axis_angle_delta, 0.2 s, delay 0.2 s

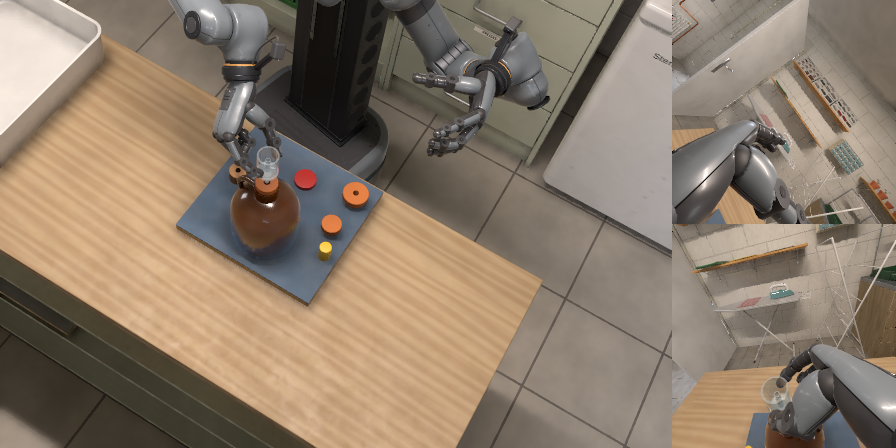R 523 351 269, -8 71 -70, 99 -1 -12, 19, tips 16 21 123, 25 69 125, 6 45 64, -14 43 56. L 314 513 384, 82 -57 8, -57 -82 1, 96, tips 17 13 122, 29 -106 124, 6 -107 125, -18 -107 121. Camera 1087 875 1476, -41 -26 -88, -68 73 10

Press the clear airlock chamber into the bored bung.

right position: 0.0 -0.1 -0.3; gripper: 0.4; thumb: 0.3 1.3 -0.3; index: -0.1 -1.3 -0.3; middle: 0.0 0.0 0.0; ring: 0.0 0.0 0.0
left position: 0.0 0.0 0.0
